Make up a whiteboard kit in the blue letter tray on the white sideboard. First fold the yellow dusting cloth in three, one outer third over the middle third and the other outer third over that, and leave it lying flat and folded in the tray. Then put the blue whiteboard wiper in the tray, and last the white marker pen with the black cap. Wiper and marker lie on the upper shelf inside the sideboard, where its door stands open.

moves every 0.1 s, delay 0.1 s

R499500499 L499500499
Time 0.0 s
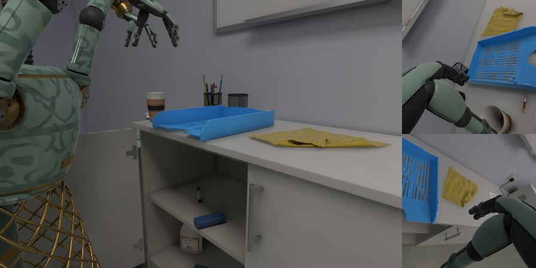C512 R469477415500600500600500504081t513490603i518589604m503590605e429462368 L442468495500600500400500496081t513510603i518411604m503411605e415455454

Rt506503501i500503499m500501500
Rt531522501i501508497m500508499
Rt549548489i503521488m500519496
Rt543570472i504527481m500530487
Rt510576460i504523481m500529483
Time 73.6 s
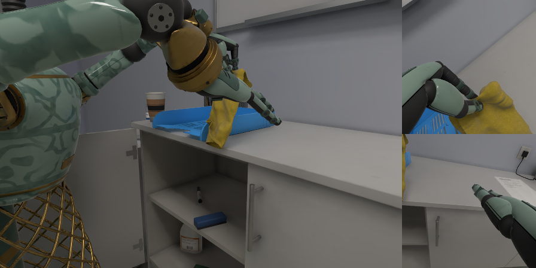C512 R504517345490584554597497524024t547587563i523620581m504627588e434498305 L516490421528595488417518448000t513470605i514457605m505462553e443473449

L474461507505500496500e487486497
L476468514504499498500e489490503
L478478524503498500500e490492511
L480487531502497501500
L482494537502496502500
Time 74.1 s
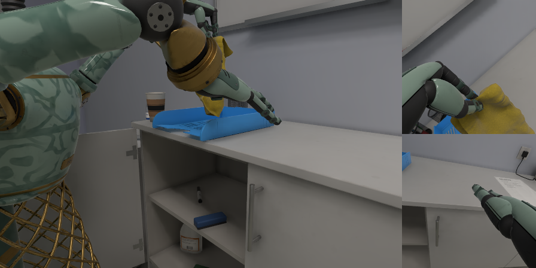C512 R504517345490584554597497524024t547587563i523620581m504627588e435498306 L503472429532595496419526448000t513470605i514457605m505462553e435467455

L483498540501496504500
L483500541500496504500
L483501542501496504500
L483500542501495504500e493506522
L483500542501495504500
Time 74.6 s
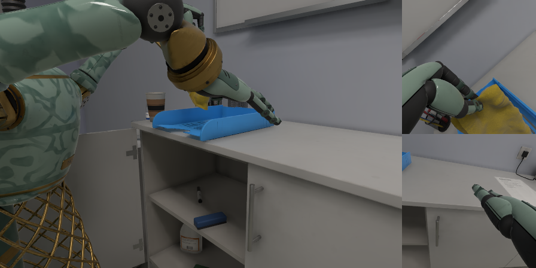C512 R504517345490584554597497524024t547587563i523620581m504627588e434498306 L494471451526596500421522442000t513470605i514457605m505462553e429467469

L484501542501496504500
L485500539501496504500
L490500524
hold
L498500500
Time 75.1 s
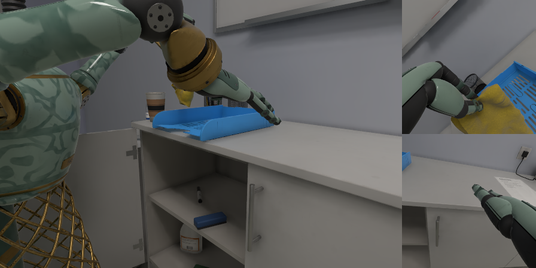C512 R504517345490584553597497524024t547587563i523620581m504627588e434498306 L488471469521598502424518438000t513470605i514457605m505462553e425469476

hold
L499500500
hold
L499505500499500501500
L500521500497500502500
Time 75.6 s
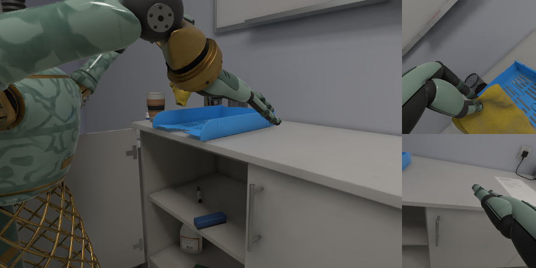C512 R504517345490584553597497524024t547587563i523620581m504627588e434498306 L488471469521598502424518438000t513470605i514457605m505462553e425469476

L502536501495500503500
L504541504495500504500
L506539506495500504500
L508537510495500504500
L511536514496500503500
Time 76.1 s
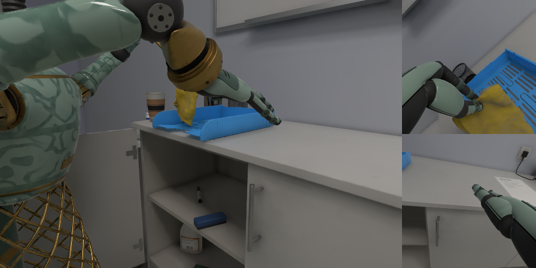C512 R504517345490584553597497524024t547587563i523620581m504627588e434498306 L491490470514599494423507437000t513470605i514457605m505462553e425478485

L514534517497500502500
L516531519498500502500
L518529521
L519529522499500500500
L519529522499500500500
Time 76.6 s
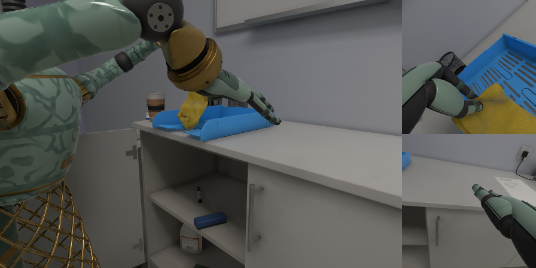C512 R504517345490584553597497524024t547587563i523620581m504627588e434498306 L500508480510599490423501437000t513471605i514457605m505462553e428486488

L518528522499500500500
L518528521
L518527520500500500500
L516526518
L514524515
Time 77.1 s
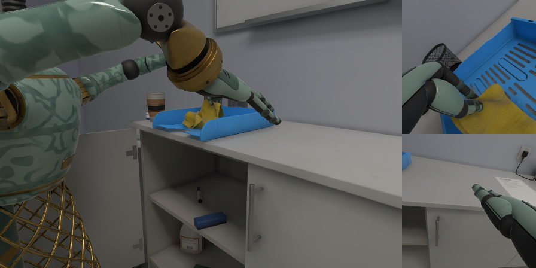C512 R504517345490584553597497524024t547587563i523620581m504627588e434498305 L511524492509599488423499437000t513471605i514457605m505462553e434492487

L509522510
L504521505
L499521502e503513502
L497518500t501481493i503516493
L498509499t500492497i501504498m500500502
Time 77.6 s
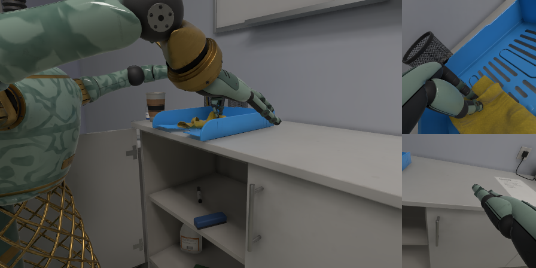C512 R504517345490584553597497524024t547587563i523620581m504627588e434498305 L514536496509599488423500437000t513471605i514457605m505462553e435498487

L499503500t500509500i499485501m500501506
L500501501t499519499i498473500m500500507
L501501501t500522499i499474499
L501501501t499519499i499478498m500500502
L500501501t500513499i500486498m500501503
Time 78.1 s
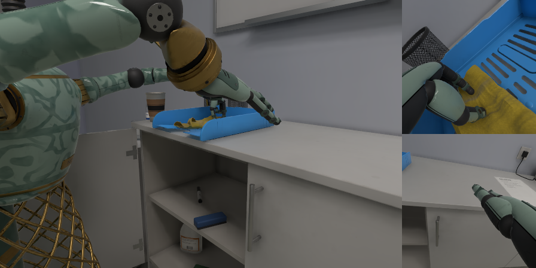C512 R504517345490584554597497524024t547587563i523620581m504627588e435498306 L515538496509599489423500437025t513487604i513435605m505463560e436498487

L500501501t500509499i500490498
L500500501t500505499i500496499
L500500501t500494501i500507501
L500500501t500485500i500516501m500500498
L500500501t501479499i501521500m500500497
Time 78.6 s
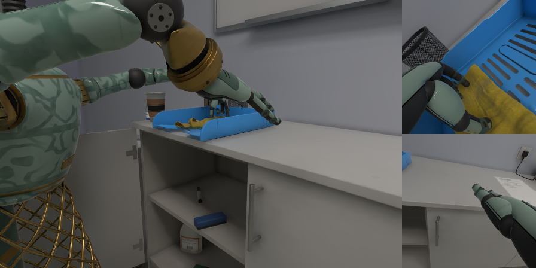C512 R504517345490584553597497524024t547587563i523620581m504627588e434498306 L516538497509599489423500437035t513493604i513428604m505464563e437498486

Lt501483498i502517499
L500501501i501510499m500500497
L500501501t500496500i500503500m500500497
L500500501t499499501
Lt499501501i499498501m500500497
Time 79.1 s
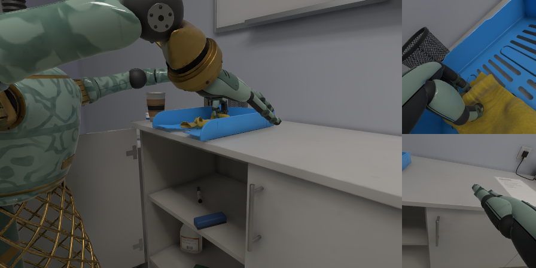C512 R504517345490584553597497524024t547587563i523620581m504627588e434498306 L517538498509599489423500437007t514475603i514447604m506464558e438498485

L499501500
Lm500499499
Lt500501501m500500501
Lm500500503
L498500500t500502501m500500502
L498499500t500505501i500496501m500500502
L498497500t500509501i500492501m500499503
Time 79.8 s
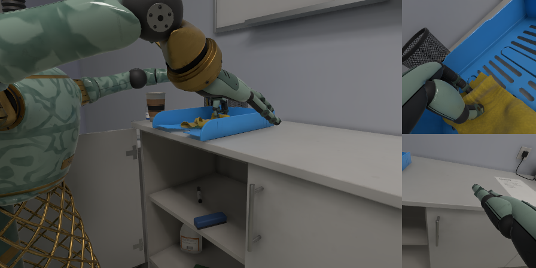C512 R504517345490584553597497524024t547587563i523620581m504627588e434498306 L517537498509599489423500437010t513477604i513444605m506463558e438498485

L498495500t500510500i500490500
L498491499m500500504
L498485499
L496481497t500502500
L489481490502500501500
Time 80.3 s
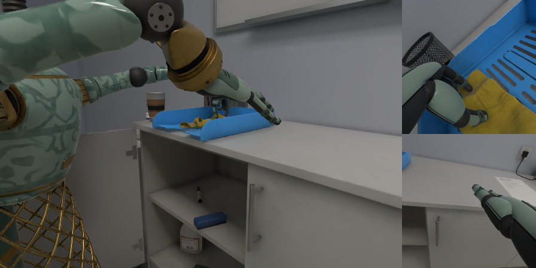C512 R504517345490584553597497524024t547587563i523620581m504627588e434498305 L517532498509599488423500437024t513486604i513435605m506463562e438496484

L481482482503499503500
L471485474504499504500
L465487467505499505500
L463489465506499505500e489492505
L467491469505499505500e494495502
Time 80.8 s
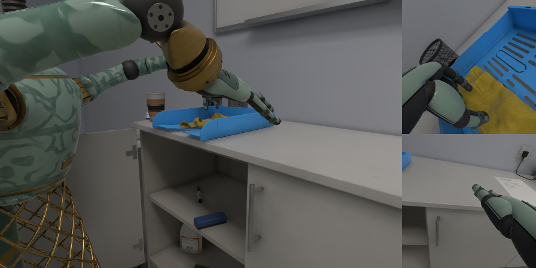C512 R504517345490584553597497524024t547587563i523620581m504627588e434498306 L503524485504600496424500435025t513487605i513434605m506463563e429489489

L481495483503499503500
hold
hold
hold
L498500499
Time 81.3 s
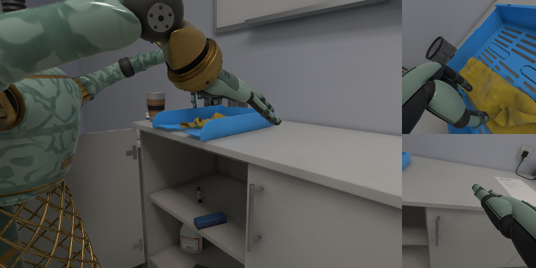C512 R504517345490584553597497524024t547587563i523620581m504627588e435498306 L497522479500600501424501435025t513487605i513434605m506463563e428489489

L498500500
L509503511498499499500
L523507526497497497500
L530511535497496496500
L532512538497496495500
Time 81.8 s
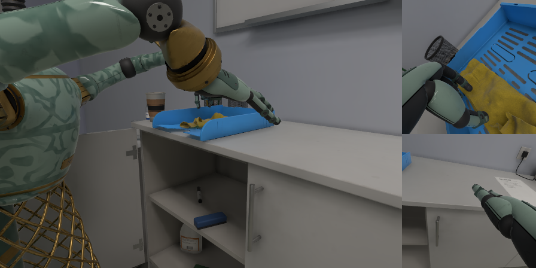C512 R504517345490584553597497524024t547587563i523620581m504627588e434498306 L503524486502600497426500433025t513487605i513434605m506463563e432490487

L527513533497496495500
L521515525498497496500
L512518515
L504521507
L500519502
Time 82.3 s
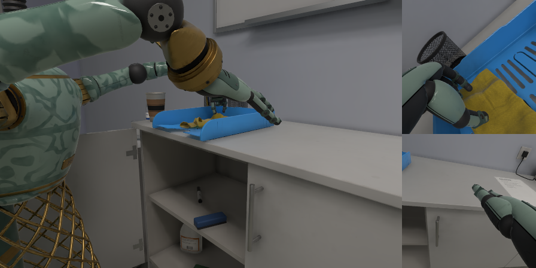C512 R504517345490584553597497523024t547587563i523620581m504627588e434498305 L516532500508599493430501429025t513487605i513434605m506463563e439496483

L499515500t500502500i500498501
L498508499t500510500i500490501
L498503499t500512500i500489500
Lt500512500i500490500
Lt500509499
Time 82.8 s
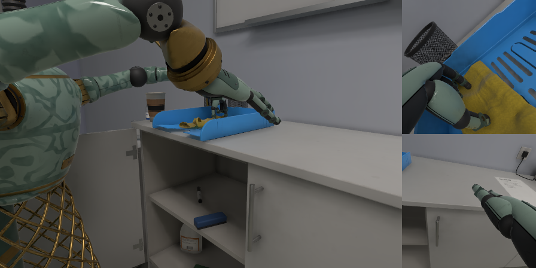C512 R504517345490584553597497524024t547587563i523620581m504627588e434498306 L516537500508599494430501429038t513495605i513425606m506463563e439497484

Lt500507499i500498500
hold
Li500499500
L498501499t500494500i500503500m500500499
L497501499t500488501i500507501m500500497
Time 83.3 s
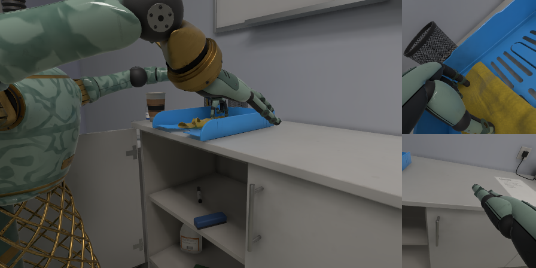C512 R504517345490584553597497524024t547587563i523620581m504627588e434498306 L516538500508599494430501429047t513502604i513422606m506463563e439497484

Lt500484501i500512501
Lt500488500i500509500m500500497
Lt500496500i500503500m500500497
L498493499
L498481499t500497499i500502499m500500497
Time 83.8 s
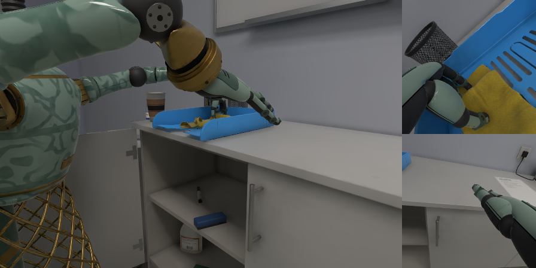C512 R504517345490584554597497524024t547587563i523620581m504627588e435498306 L515537500508599494430501429029t513489605i513431606m506463558e438496484

L496477494499503502500t501486498i501513498
L491482488498507505500t502473493i503527493
L487489482497510508500t500499500i500503500m500500506
L486494478497512510500t499501501i499501501e503499496
L485497476497513511500t499509503i498492503
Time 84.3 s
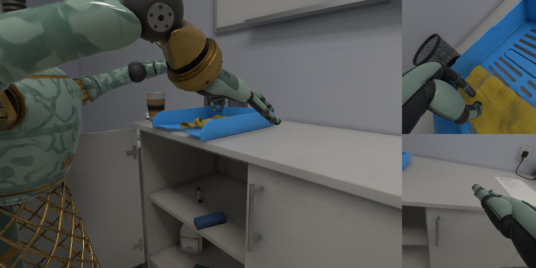C512 R504517345490584553597497524024t547587563i523620581m504627588e434498305 L512528494498599490422492438007t514474602i514446604m506464559e438492483

L485499476496513511500
L485498475496513511500
L484498475496514511500
L484498476496514511500
L485498476496513511500
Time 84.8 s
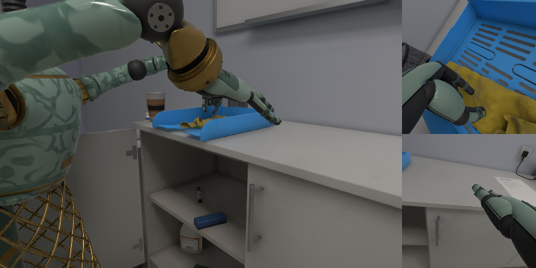C512 R504517345490584553597497524024t547587563i523620581m504627588e434498305 L503527480474596487413472460015t513480604i513442606m506463562e439491481

L489499483497509508500
L494499493
hold
hold
L498501501500500500500
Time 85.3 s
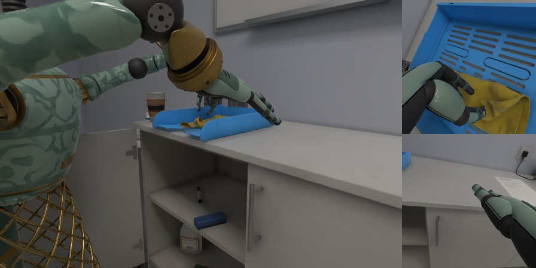C512 R504517345490584553597497524024t547587563i523620581m504627588e434498305 L499526474464593488412462471015t513480604i513442606m506463562e440490479

hold
L498501499500502500500t500498500i500503500
L497502498500508501500t500494499i501507498m500500499
L496503496500514502500t500498500i500501500m499500500
L496503495500517502500
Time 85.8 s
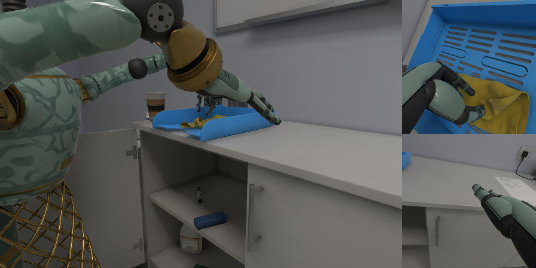C512 R504517345490584553597497524024t547587563i523620581m504627588e434498305 L499527474461592493410460484010t513477604i513445605m505463562e441490479

L496503496500517502500m500500501
L496503496500517502500
L496504496500516501500
L496507496500512501500
L496509497499508501500t500495500i500506500
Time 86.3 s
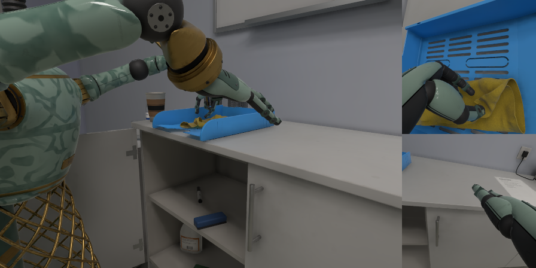C512 R504517345490584553597497524024t547587563i523620581m504627588e434498305 L498530472458591504410458508012t513478604i513443606m505463562e441491479

L496510499e502509502
L496510500500501500500i500507500
L496506501t500496500i501507500
L496503500t500496500i501507500
L497501500t500496500i501507499
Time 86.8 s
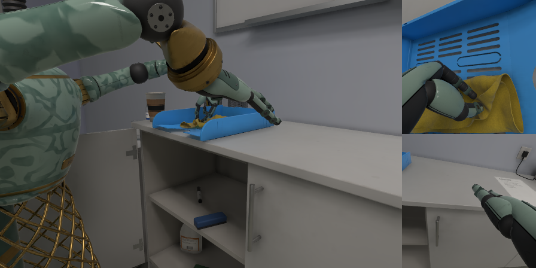C512 R504517345490584553597497524024t547587563i523620581m504627588e434498305 L496533472458591506410457512001t513471604i514452606m505463562e441494481

L497500500t500496500i501507498
Lt500496500i501506498
Lt499496500
Lt499495500
Lt500494500
Lt500493499
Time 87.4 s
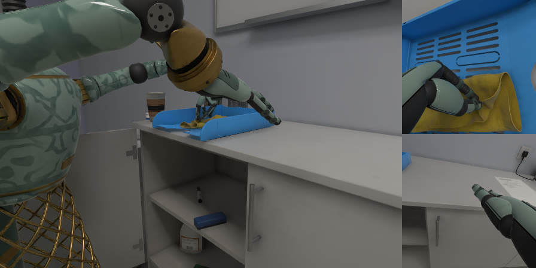C512 R504517345490584553597497524024t547587563i523620581m504627588e434498305 L496533472458591505410457511000t512467605i514458605m505463562e440494481

Lt500492499
Lt500494498i500502499
L497499500500500498500t501490497i501506498m500500498
L493494499499500492500t502485495i502513496m500500497
L489490498498500487500
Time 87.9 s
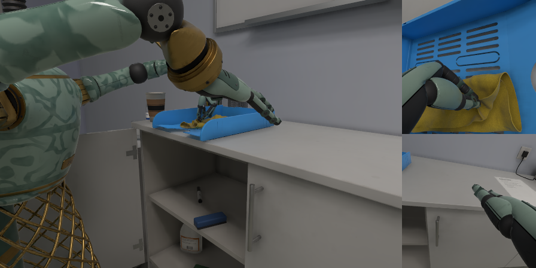C512 R504517345490584553597497524024t547587563i523620581m504627588e434498305 L496533472460592505409460512000t512464605i514456606m505463562e437494484

L486491498498500485500m500500497
L485494497498500485500t502486495i502514495m500500497
L484497497498500485500
L484500497498500485500t503485495m500500497
L484503497498501485500t503485495
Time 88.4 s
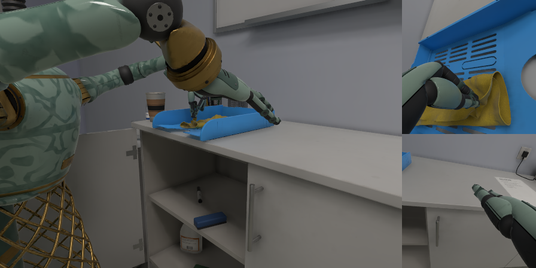C512 R504517345490584553597497524024t547587563i523620581m504627588e434498306 L489530471488599502401488512000t510464605i514457605m505463557e421497496

L485506498498501486500i502513495m500500497
L486508498498500486500t503483495
L488509498498500488500m500500498
L493505499499500494500t504485495i498510495m500499498
Lt503502500i495496501m500501501
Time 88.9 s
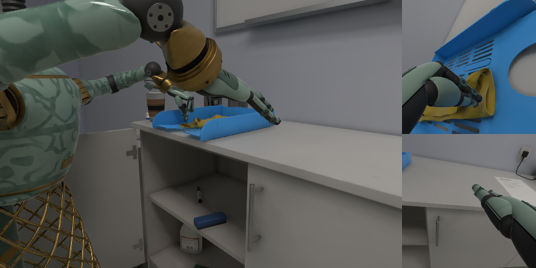C512 R504517345490584553597497524024t547587563i523620581m504627588e435498306 L483533469513599499402514513000t510461604i519463604m505462554e408505501

Lm500502504
Lt504503500i499496501m500502506
Lt505500499i501499500m500501506
Lt505498499i501500500m500500503
L500500498m500500499
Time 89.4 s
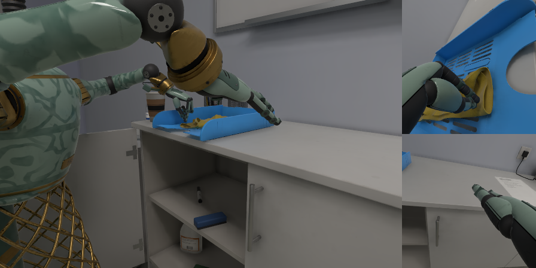C512 R504517345490584553597497524024t547587563i523620581m504627588e435498306 L483533469513599499402513513000t507462603i516461604m505464560e408505501

hold
Lt504499500m500500498
Li501499501
Lt503499500m500500499
hold
L500494500500499505500t503504500i501496501
L501486500500497512500t503517502i500485503m500500502
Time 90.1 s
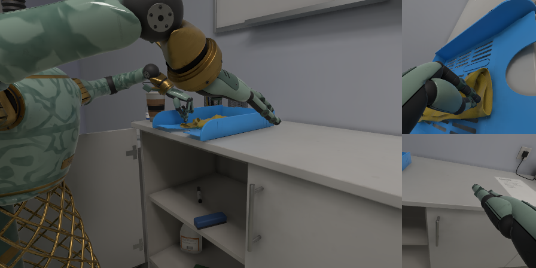C512 R504517345490584553597497524024t547587563i523620581m504627588e435498306 L483533469512599499402512512000t508461603i517461604m505463558e410504501

L504484500501496516500t502527501i500473503m500500504
L508487501501496517500t502526500i499475501m500500504
L513490503500495517500t501517499i499482499e534484483
L517494504500495517500t501508500i498492499
L519497505501496517500i498497499
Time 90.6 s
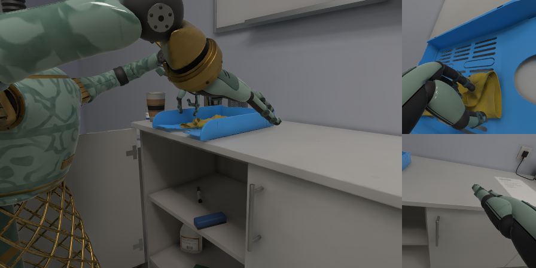C512 R504517345490584553597497524024t547587563i523620581m504627588e435498306 L487526470481598499402481505028t511489603i516433606m505463562e426494493

L519497506501496516500i498499499
L516497505501496513500t501500500i498500499
L512497504501496510500t501499500
L511498505501497509500t501499500i498501500
L509499503501498508500
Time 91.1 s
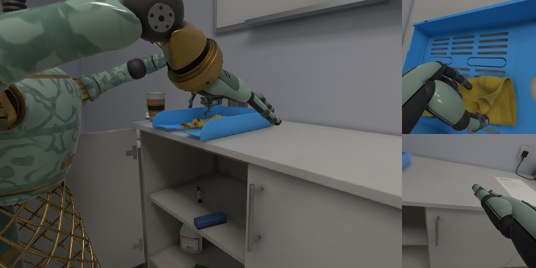C512 R504517345490584553597497524024t547587563i523620581m504627588e434498305 L496524472456590498410456498030t512490604i513431605m505463562e444490475

L503500501501498505500
L498500500500499501500
hold
hold
hold
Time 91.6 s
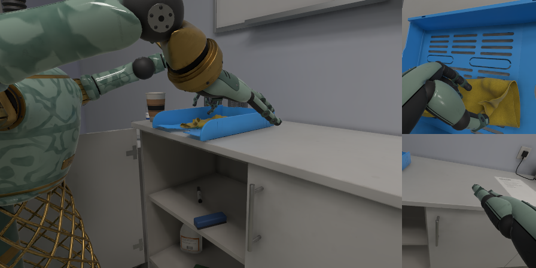C512 R504517345490584553597497524024t547587563i523620581m504627588e434498305 L498524473450587498413450497030t512490604i512432605m505463562e448490467

hold
L494509499
L490517498501499500500
L488517499
L488514499
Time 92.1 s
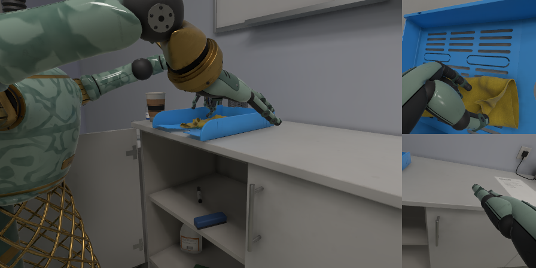C512 R504517345490584554597497524024t547587563i523620581m504627588e434498305 L496528472450587498413450495030t512490604i512432605m505463562e443491476

L489511499
L489507499
L487503499
L486500500
L486499500500500499500
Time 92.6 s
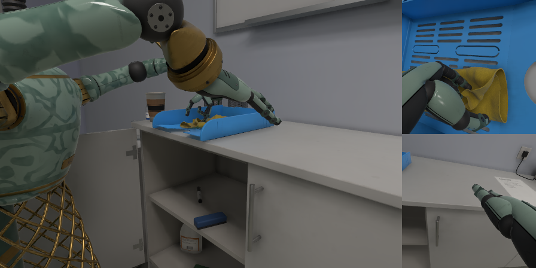C512 R504517345490584553597497524024t547587563i523620581m504627588e434498305 L490532472450587498413450496030t512490604i512432605m505463562e438492483

L486499499e491504509
L486500498500499498500
L487500497500498496500
L487500497500498495500
L486501497500499495500
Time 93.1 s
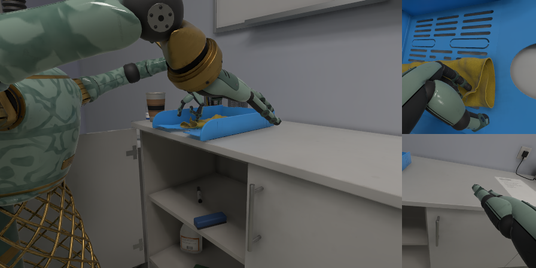C512 R504517345490584553597497524024t547587563i523620581m504627588e434498306 L484532471455589498411455494030t512490604i512432605m505463562e430494490

L488503496500499496500
L489504496500499498500
L490505496
L492503497
L495493498
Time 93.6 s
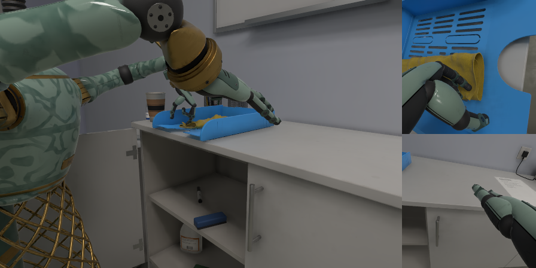C512 R504517345490584553597497524024t547587563i523620581m504627588e435498306 L478534469460591497409459492030t512490604i512432605m505463562e425495494

L497482498
L497477498
L498478498
L498487499
L499496500
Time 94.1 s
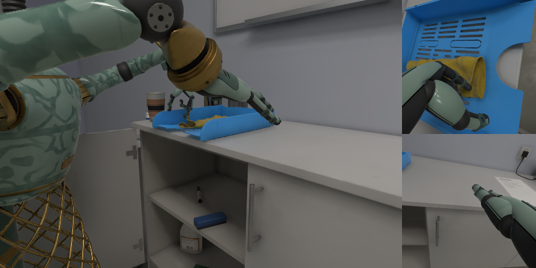C512 R504517345490584553597497524024t547587563i523620581m504627588e434498306 L477525468459591497409459492030t512490604i512432605m505463562e426491492

hold
hold
hold
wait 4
L510494501
L521490502500500499500
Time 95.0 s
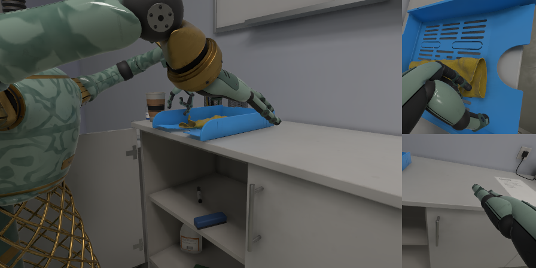C512 R504517345490584553597497524024t547587563i523620581m504627588e435498306 L479524469459591497409459492030t512490604i512432605m505463562e427490491

L526495502e522498484
L526503503
L519511504
L509515503
L499516502
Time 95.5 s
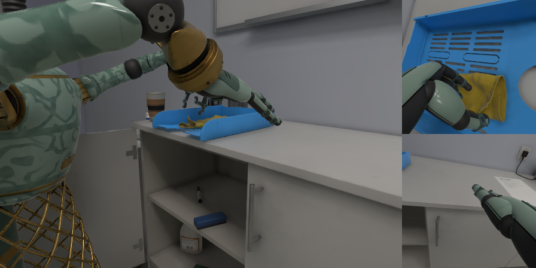C512 R504517345490584553597497524024t547587563i523620581m504627588e434498305 L491526470459591497409459492030t512490604i512432605m505463562e435491485

L492515502
L487512502
L484508501
L485506500
L487506500
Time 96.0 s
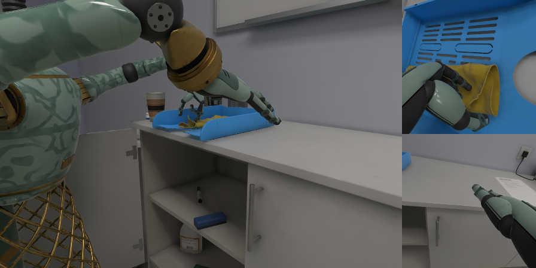C512 R504517345490584553597497524024t547587563i523620581m504627588e434498305 L485532471460592497409460492030t512490604i512432605m505463562e430494490

L489507501
L491507501
hold
L498501500
hold
